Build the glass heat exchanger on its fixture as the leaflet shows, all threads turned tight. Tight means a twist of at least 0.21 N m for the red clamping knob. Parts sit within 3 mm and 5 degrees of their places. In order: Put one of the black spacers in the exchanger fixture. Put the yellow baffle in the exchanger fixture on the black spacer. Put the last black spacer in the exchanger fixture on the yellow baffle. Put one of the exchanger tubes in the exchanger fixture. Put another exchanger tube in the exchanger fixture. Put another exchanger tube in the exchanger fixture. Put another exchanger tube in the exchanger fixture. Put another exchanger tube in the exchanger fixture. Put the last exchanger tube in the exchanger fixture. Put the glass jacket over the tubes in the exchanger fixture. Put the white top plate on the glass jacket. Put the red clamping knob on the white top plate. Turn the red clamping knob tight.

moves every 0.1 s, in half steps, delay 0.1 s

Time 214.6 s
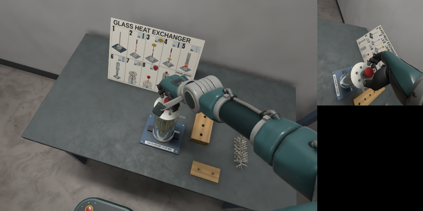C563 R514650330500600499450501587044t515517624i524576625m506576625r490540566l479539559e553559246

R500500496500442500500
R498498495500434500500
R496496498502424501500e491572516
R498498499502408501500
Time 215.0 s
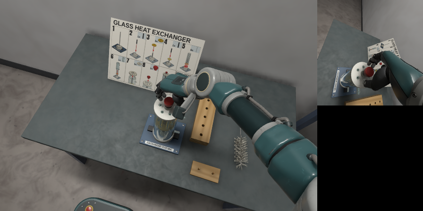C563 R514650330500600499418501557044t515517624i524576625m506576625r490540566l479539559e553573247

R502502494500396500500
R500498500500392500500
R497498501500392500500e448510596
R497498501498392499500
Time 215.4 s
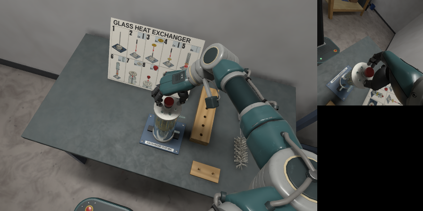C563 R514650330499600500401499483044t515517624i524576625m506576625r490540566l479539559e545579263

R500496500499392497500e439492587
R500496500501392498500
R502496501501398498500t500505500i500495500m500496500e447488562
R502498501500410496500
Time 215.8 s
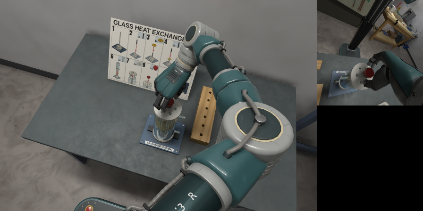C563 R514650330497600500444498417044t515517624i524576625m506576625r490540566l479539559e534578278

R499496502502428496500m500496500
R499496502502446496500t500504500i500496500m500496500
R500498500501466498500i500496500m500496500
R498498499499484497500t500504500i500496500m500496500
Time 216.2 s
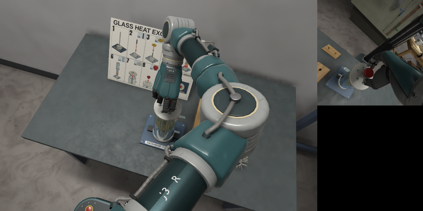C563 R514650330499600500489499401032t515523624i524570625m506571625r490540566l479539559e530576282

Rt500504500i500496500m500496500
Rt500499500i500496500m500496500
Ri500496500m500501500
R498498499500508500500i500495500m500501500
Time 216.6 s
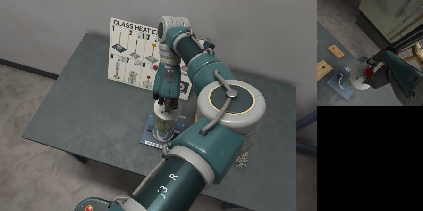C563 R514650330499600499493499400028t516524625i524565625m506568626r490540566l479539559e529576282

R498498499500522500500t500505499i499499499m500497499e500502500
R497500497501540498500t500512497i499496498m500493498r500500498l500500498
R497500497503558499500t501518496i498494498m500491497r500500497
R497498497502574501500t501513497l501500497e525508476
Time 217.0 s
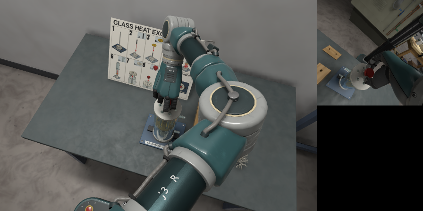C563 R515650330500600499471499404025t515526624i524564625m506568625r490540565l479539558e532577280

R495498496500590500500r500500497
R494500498500598500500i499494498r500500497l501501498
R494500498500600500500t501514497i499493498m500491497l500500498e549504438
R494498498501600498500t501512497r500500497l500500498
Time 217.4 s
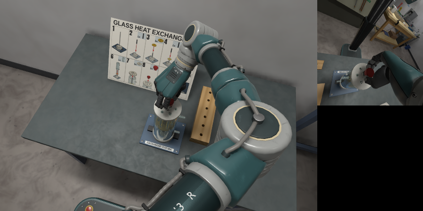C563 R514650330499600499417499444024t516527624i524564625m506568625r491540561l479540555e541578269

R496498500501600498500t501514496l500500498e550494419
R496500500503602499500t501516495i499492497m499489496r499501497l500501498
R496500500503602499500t501517495i498491497l500501498e541486415
R497498501502596501500
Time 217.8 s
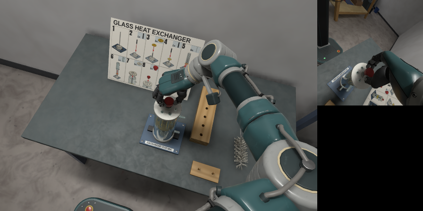C563 R514650330500600499401500516023t516528624i524563625m506568625r490540558l479540553e551576252

R497498501502586501500r500501499l500501499e523476444
R497498501503578499500
R499498502502566496500e510462476
R499498502501556498500t500517495r500501499l500501499
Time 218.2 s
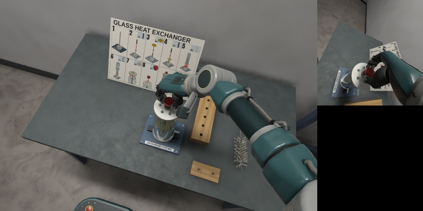C563 R513650330499600499430500571023t516528624i524564625m506567625r490541557l478541552e555569243

R499498502501550498500
R500498500501548498500e500470500
R498498499501548498500
R498498499501548498500
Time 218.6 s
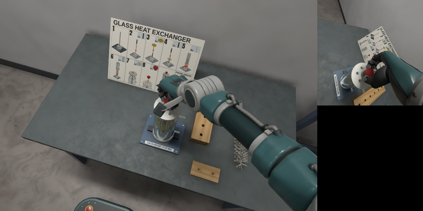C563 R513650330499600499461501592023t517527624i524564625m506567625r490542556l478542551e555564242

R500498500501550498500t498518495i499492498r500501500
R500498500501554498500t498515496i499493498m500491497
R500498500501566498500t499518495i499492498m500490497e497516514
R502498501499582497500
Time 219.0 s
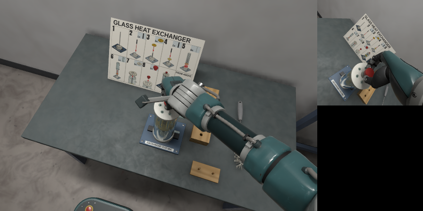C563 R513650330499600499500501600023t516527624i524563625m506568625r490543556l478542551e555568243

R502498501499594497500
R502498501500600500500t499517495m500489496e476518564
R502498501500602500500
R503498499499602497500
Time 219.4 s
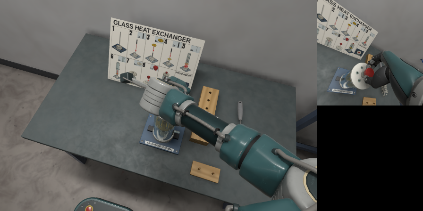C563 R513650331498600500564501576023t516527624i524563625m506567625r490543556l478542551e550573256

R503498499499602497500e456520575
R503498497498602499500
R502498496498594499500
R500498496498584499500t500519494i499494498m500491496e461520547
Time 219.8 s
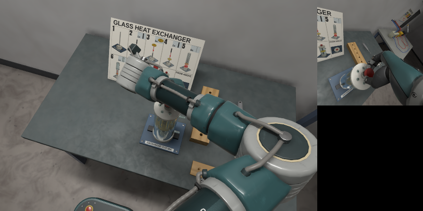C563 R514650331499600500599501511023t515526624i524562625m506567625r490543556l478542551e540578270

R500498496498568499500t500510498i499497499m500495498
R498498495498550499500t501500500i499500500m500499500
R498498495498532499500t500499500i500501500m500501500
Rt500499500i500502500m500502500
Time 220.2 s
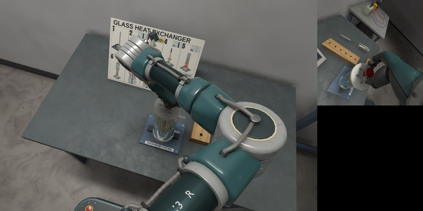C563 R514650331500600500594500465026t515525625i524563625m506568626r490543556l478542551e536581275

R497498497500502500500t500499500i500502500m500502500
Rt500498500i500503500m500503500
Rt500492500i500510500m500508500r500498503l500498503
Rt500491499i500510500m500507500r500497504l500499503
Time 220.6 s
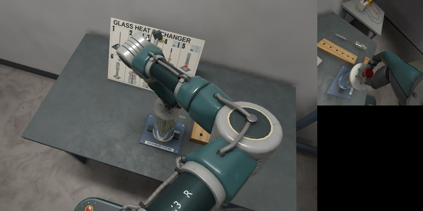C563 R514650331499600499593500462031t515522625i524566625m507570625r490543556l478542551e535581275

Rt500495500i500508500r500498506l500499503
Rt500499500l501498504
R496500498500488500500t500502500
R496500498500472500500r500500502l501499503
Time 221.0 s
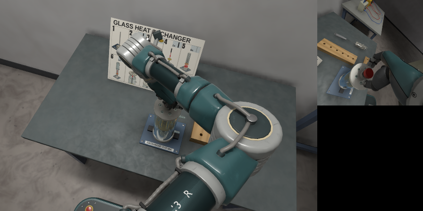C563 R514650331499600499593500463045t515516624i524576625m507577626r490540562l478540556e536581275

R496498498500452500500r500500502
R496498498502434501500r500500502l500500502e527478472
R496498498502418501500r500500502
R494498498500408500500l500500502
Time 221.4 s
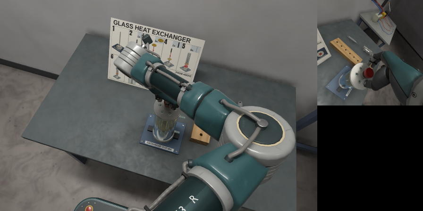C563 R514651331499600499600501504044t515517624i524576625m507577626r490540565l479539558e541577269

R494498498500402500500e543474437
R494498498502400501500
R495498496502398501500
R495498496502398501500e537478420
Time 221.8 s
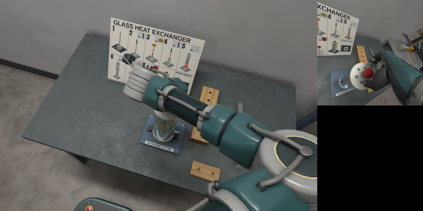C563 R513651331499600499571501570044t515517624i524576625m507577626r490540566l479539560e551572254

R495498496502402501500
R495498496502404501500
R499498497501418503500
R498498499501436503500
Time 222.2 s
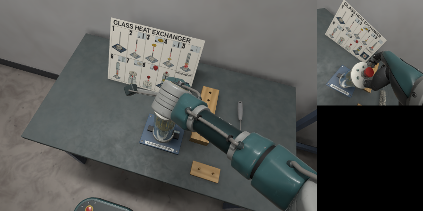C563 R513651330500600499506501600044t515517624i524576625m507577626r490540566l479539560e555568242

R498500499499446502500
R498500499500450500500e494454515
R498498499502454501500e494466515
R500496500502456501500e500504500
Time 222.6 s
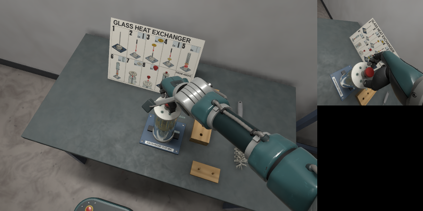C563 R513650330500600499466501594044t515517624i524576625m507577626r490540566l479539560e554561244

R500500496500456500500
R500498496500456500500
R497498497500452500500
R496498498500436500500
